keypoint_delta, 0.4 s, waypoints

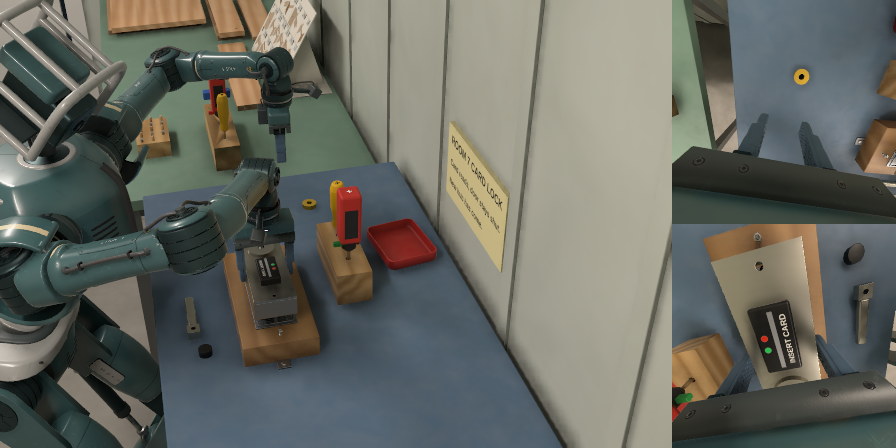R -157 996 1344, 0 100 -1, -97 -1 -23, 78. L -147 955 1736, 0 100 1, 10 1 -99, 44. Base. Camera 1932, -1 55 83, 100 2 0

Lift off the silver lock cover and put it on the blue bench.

R501428499491499499510499503 L499500500 B500500500
